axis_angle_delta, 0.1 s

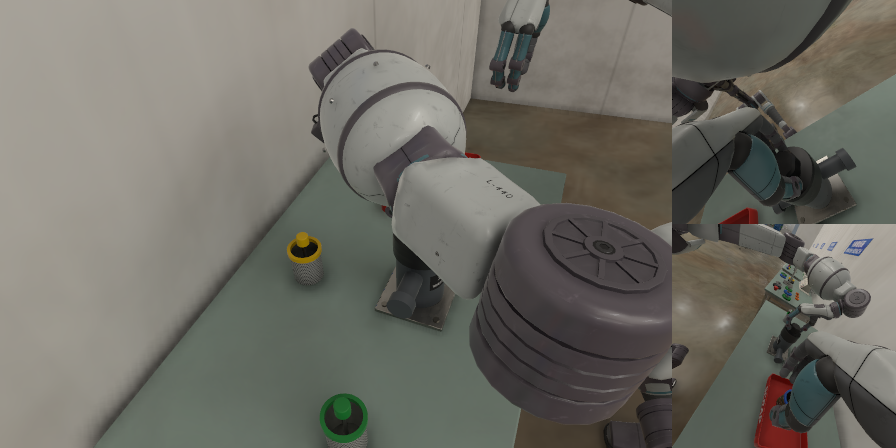R 516 -229 1045, 0 0 -100, 34 94 0, 50, tips 21 23 153, 30 93 155, 5 93 154. L 645 106 955, -1 0 -100, 99 -15 -1, 44, tips 30 -26 153, 29 -92 155, 5 -88 154. Camera 593 670 1448, 25 -71 -66, -96 -25 -9

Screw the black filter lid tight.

right position: 0.0 0.1 -0.1; gripper: 5.1; thumb: 0.0 0.0 0.0; middle: 0.0 0.0 0.0
left position: 0.0 0.1 0.0; rotation: 0.00 0.00 1.00 2.5; gripper: 2.9; thumb: -1.2 -2.6 -0.7; index: 0.1 2.2 -0.5; middle: 0.1 0.7 -0.2
